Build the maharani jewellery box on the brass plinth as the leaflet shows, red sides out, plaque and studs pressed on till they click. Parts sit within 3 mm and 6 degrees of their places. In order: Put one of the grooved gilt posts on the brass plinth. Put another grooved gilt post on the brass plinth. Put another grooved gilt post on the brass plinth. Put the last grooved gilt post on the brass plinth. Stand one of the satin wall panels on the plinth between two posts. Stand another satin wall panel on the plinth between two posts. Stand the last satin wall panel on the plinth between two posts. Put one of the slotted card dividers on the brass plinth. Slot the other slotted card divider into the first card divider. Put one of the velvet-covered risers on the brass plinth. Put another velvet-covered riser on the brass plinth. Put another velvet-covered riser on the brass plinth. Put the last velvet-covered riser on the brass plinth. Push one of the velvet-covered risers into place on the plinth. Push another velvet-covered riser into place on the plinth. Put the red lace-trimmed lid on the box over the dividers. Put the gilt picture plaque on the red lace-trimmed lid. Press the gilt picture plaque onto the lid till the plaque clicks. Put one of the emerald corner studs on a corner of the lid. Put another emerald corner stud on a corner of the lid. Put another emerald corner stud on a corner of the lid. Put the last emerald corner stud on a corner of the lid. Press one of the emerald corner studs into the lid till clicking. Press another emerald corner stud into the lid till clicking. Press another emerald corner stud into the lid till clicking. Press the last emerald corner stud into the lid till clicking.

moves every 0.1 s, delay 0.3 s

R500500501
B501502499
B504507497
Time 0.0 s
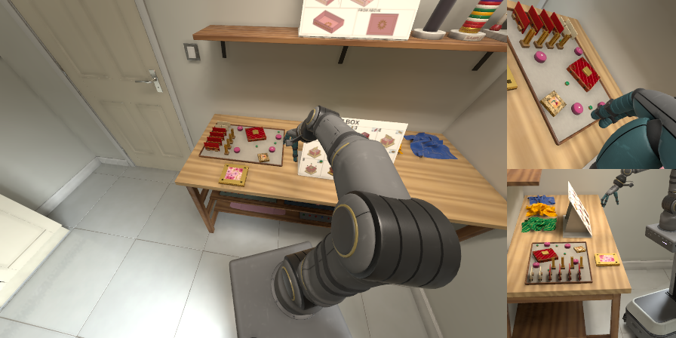C548 R535606368500600500478500598081t513490603i518589604m503590605e535546267

B508514494
B512522490
B516529487
B520535484
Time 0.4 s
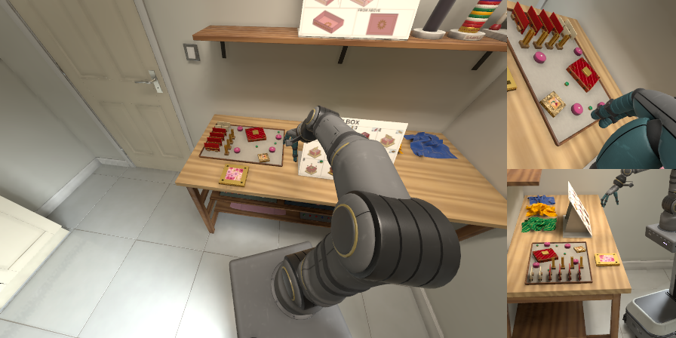C548 R535606368500600500478500598081t513490603i518589604m503590605e535546267

R499500501 B523541482
B526547479
B529551477
B531555475
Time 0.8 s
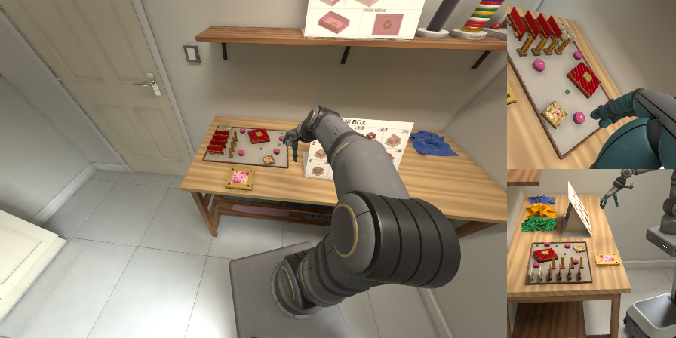C548 R535606368500600500478500598081t513490603i518589604m503590605e535546267

B533558473
B534561472
B535562472
B536563472
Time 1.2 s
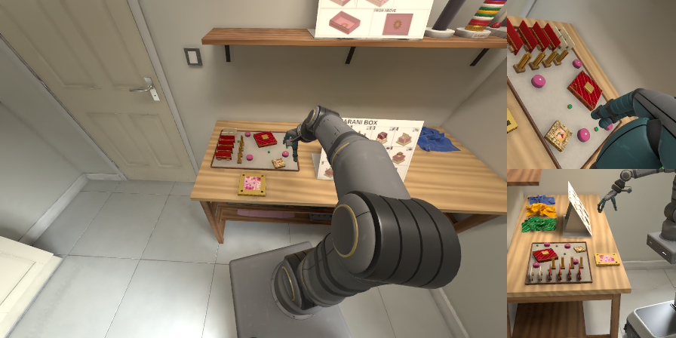C548 R535606368500600500478500598081t513490603i518589604m503590605e538546266

B536563471
B536562471
B534560472
B533557474
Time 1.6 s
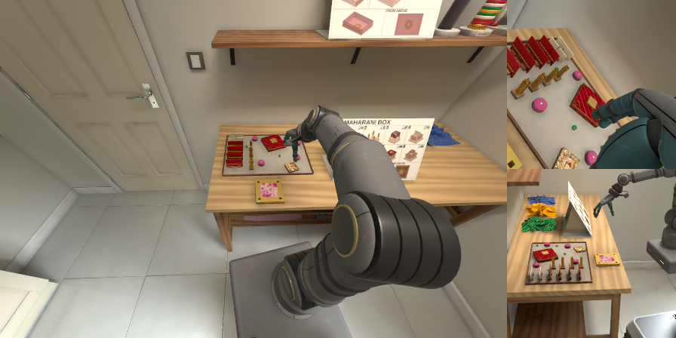C548 R535606368500600500478500598081t513490603i518589604m503590605e535546267

B531554476
B528550478
B525545480
B522539482
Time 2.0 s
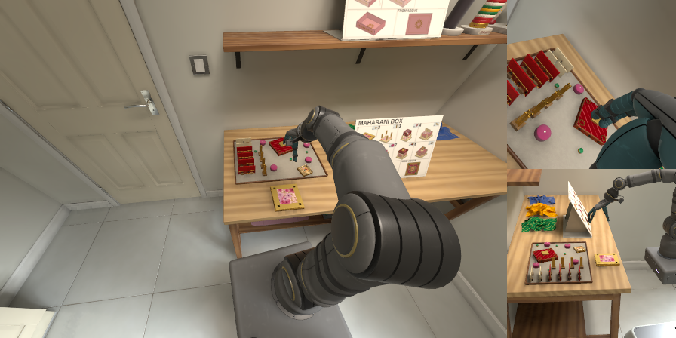C548 R535606368500600500478500598081t513490603i518589604m503590605e536546267

B519533484
B515527487
B511520491
B507513495
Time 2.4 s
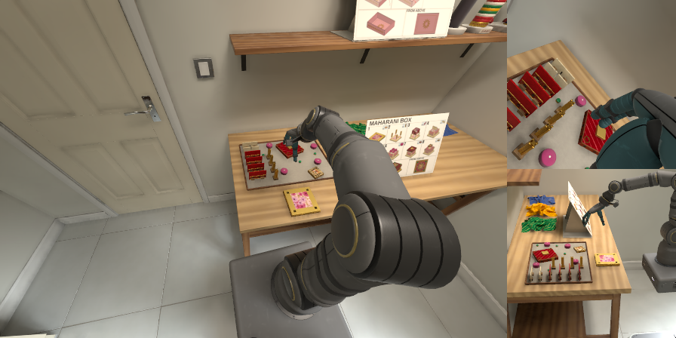C548 R535606368500600500478500598081t513490603i518589604m503590605e538546266

hold
hold
hold
hold
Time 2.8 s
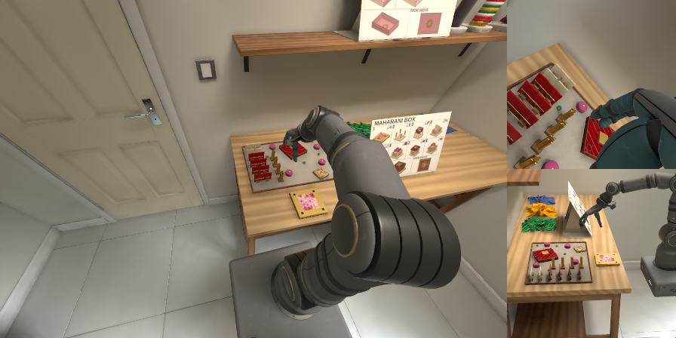C548 R535606368500600500478500598081t513490603i518589604m503590605e536546267

hold
hold
Ri498500500m500490501
Ri497500500m500463490
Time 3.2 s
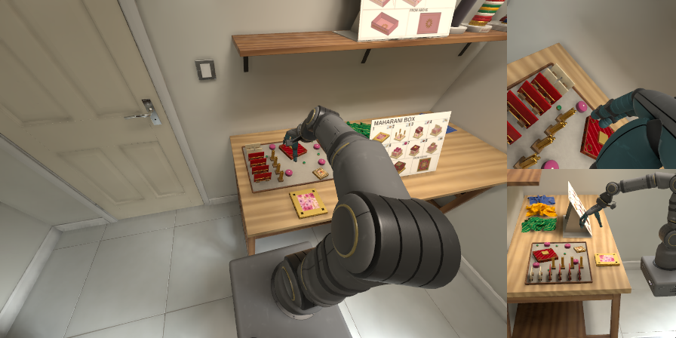C548 R535606368500600500478500598081t513490603i518589604m503590605e535546267

Ri496500500m501450470
Ri497500500m502462462
Rm502482470
Ri499500500
Rm500498494
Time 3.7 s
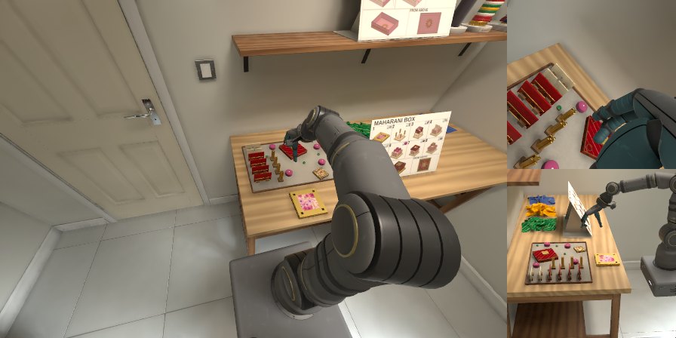C548 R535606368500600500478500598065t513490603i514589604m504545587e535546267

Rm500500496
R501502505499500503500t500505501i500496501
R501506514498501508500t500510501i500490501
R502517522497501512500t500512501i500489501m500500499
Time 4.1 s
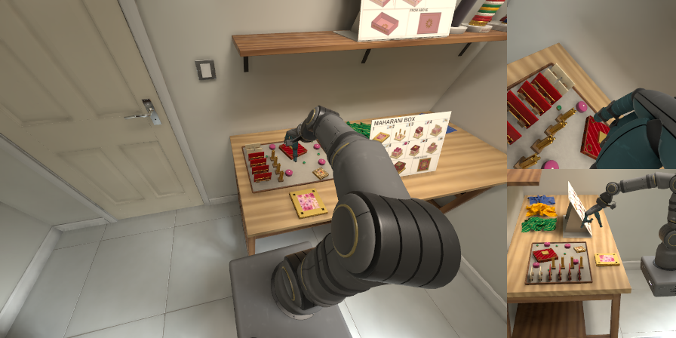C548 R535606368500600500478500598061t513489603i513589604m505536565e535546267

R501534526497502513500t500513500i500487500
R502551524498502512500t500512500i500487500
R501562518499501509500t500512500i500487500
R502565512499501507500t500505500i500495500
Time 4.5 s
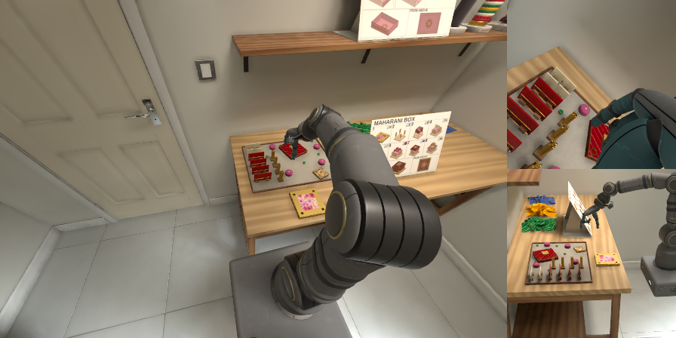C548 R535608372492600498479500598047t513498605i513580605m505537563e534546273

R501564509499501506500t500512499i500489499m500500499
R501556507t500499500i500499500m499500500
R500543505500500503500t500503500i500496500m500500501
R500527503t500505499i500494499m500500501
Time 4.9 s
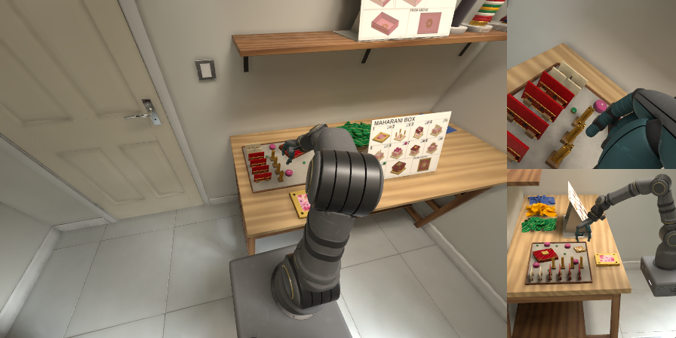C548 R535632379478597495480500598027t513512605i513566605m505536562e532551293

R500513502t502526493i503475492m500500498
R500504501t500502500i499500500m500500499
hold
Rm500500501
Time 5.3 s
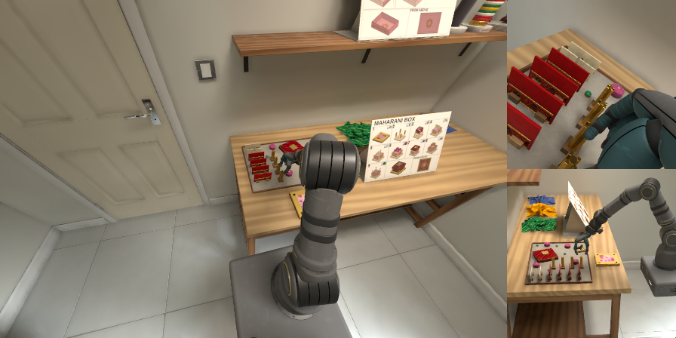C548 R535646381475597495481500598020t513516604i513560605m505536563e533554300

hold
hold
R500507500500501500500t500503500i500499500
R500513500t500506500i500496500
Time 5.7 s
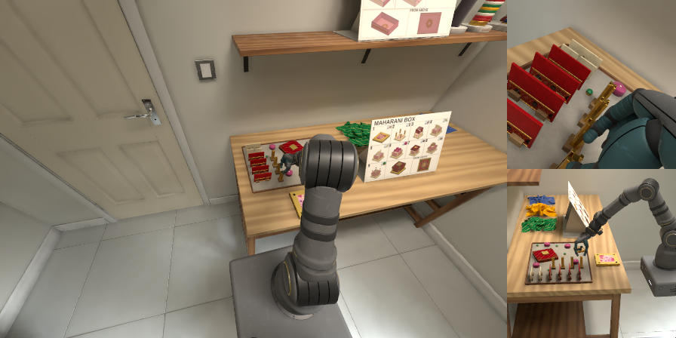C548 R535647381475597495481500598016t513519604i513559605m505536562e533555301

R501515500t500505500
R501512500t500504500i500496500
Rt500504500i500496500
Ri500496500
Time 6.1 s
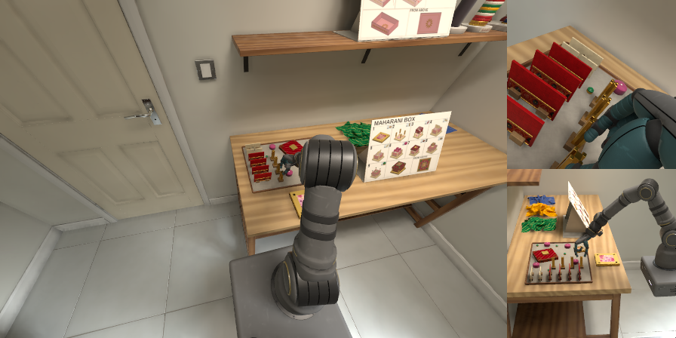C548 R535649381475597495481500598015t513521604i513559605m505536562e533555302

Rt500503500i501496500
R500499500t500504500i501496500
R500491500i500496500
R501483498t500504500i500496500
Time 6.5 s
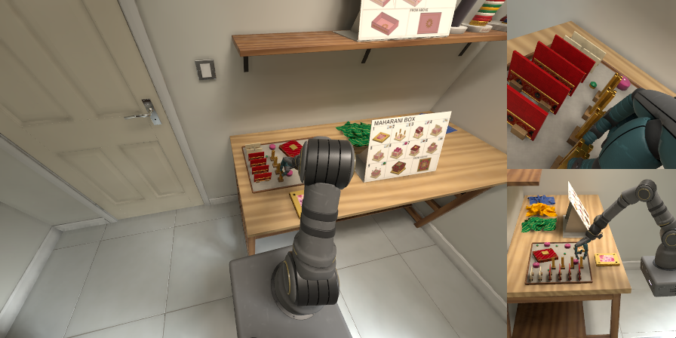C548 R535652381475597495481500598007t513526604i513554605m505536562e533556304

R510480485500502501500t500502499i500497499
R519484470500503500500t500506498i501494498m500500498
R528490457500504500500t500507497i501493497m500500497
R530495453500504500500t500509498i501492498
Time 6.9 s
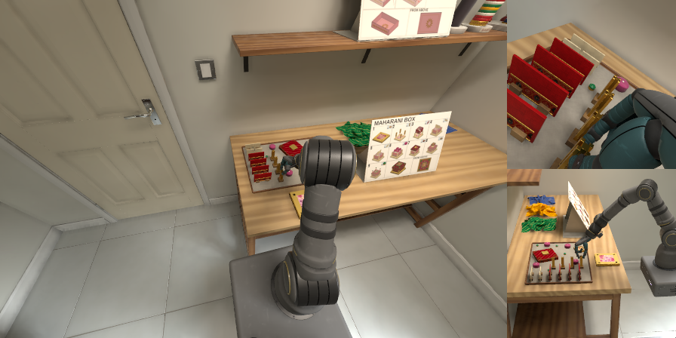C548 R536649381475597495481500598003t513528605i513551606m505536562e533554300

R526499460499503500500t501508498i501493498m500500497
R519501471499502500500
R510502484499501500500m500500497
hold
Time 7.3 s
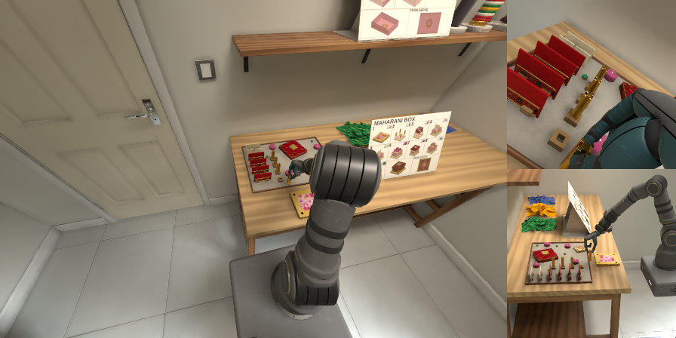C548 R545645366474597497487499599002t512529604i513550605m505537560e536549289

hold
Rm500500498
hold
R500500501499500501500
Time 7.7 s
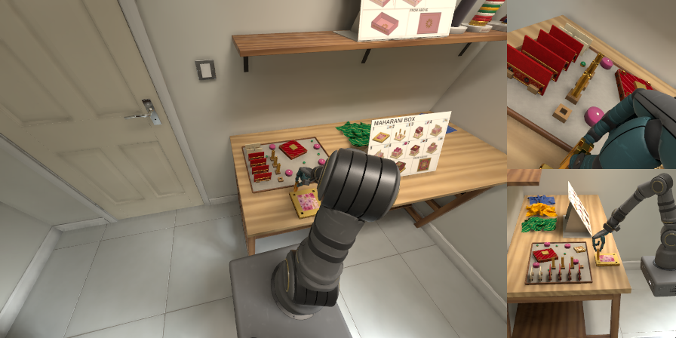C548 R549646360474597497488500599002t513529604i513550605m505537557e536548286

R502503502494498506500m500500498
R503505502488497511500
R504507502485496513500
R504507501485497512500m500501499
R503506500490498509500
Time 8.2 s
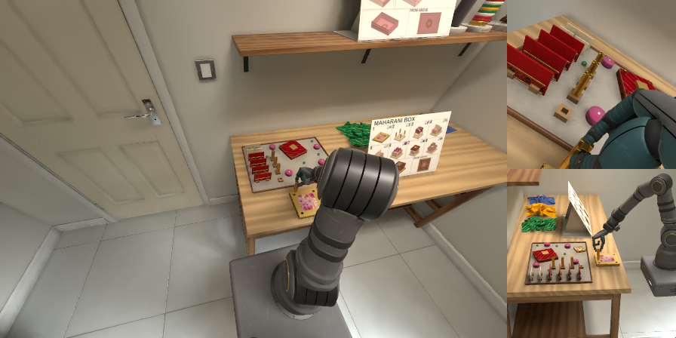C548 R549646360472596495487502599002t513529604i513550605m505537555e537549288

R502506501494499505500
R502505503
R503505506
R505504508
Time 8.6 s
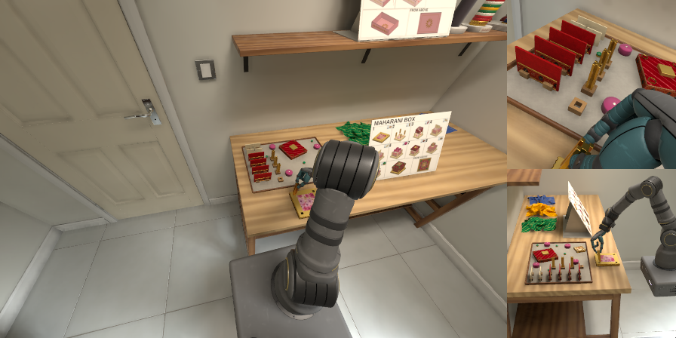C548 R549649359458588476481517597003t513529604i513550605m505538553e539554299

R505504508501500500500
R501503502505500497500
R496502495510500494500
R493502489513500491500
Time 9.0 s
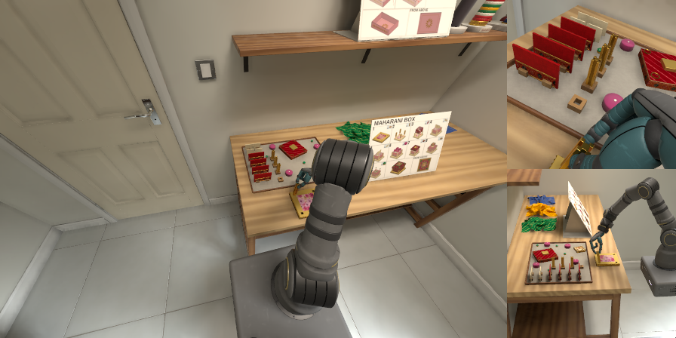C548 R551650361457587475481518596003t513529604i513550605m505538553e540556302

R492503488514500490500
R493504490513500491500
R495504492510500492500
R498503495506500495500
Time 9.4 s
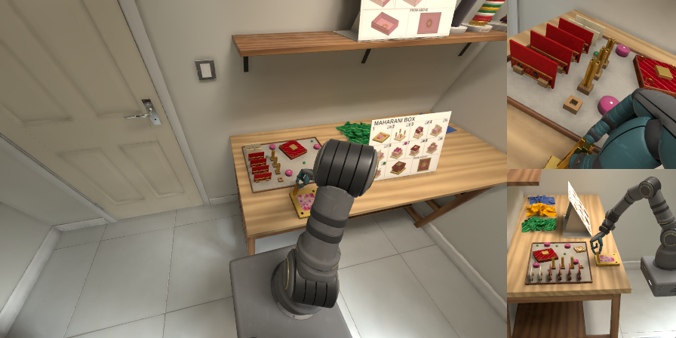C548 R550651360463591484482510598003t513529604i513550605m505538553e539553298

hold
R500501500
hold
hold
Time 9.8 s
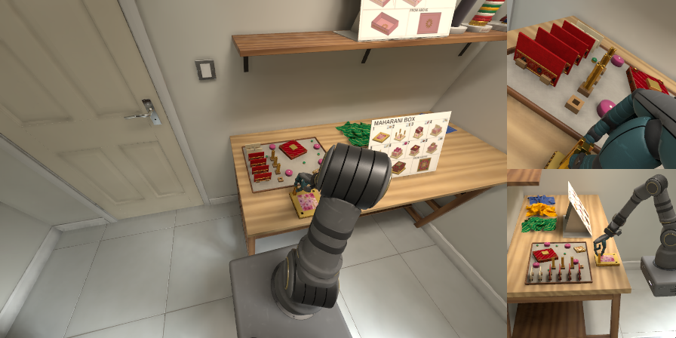C548 R548652358473596497482498598003t513529604i513550605m505538553e538550292

R500502501t500504499i501496499
Rt501500500i500499500
Rt500499500i500501500
R500500501t500498500i500502500
Rt500498500i500502500
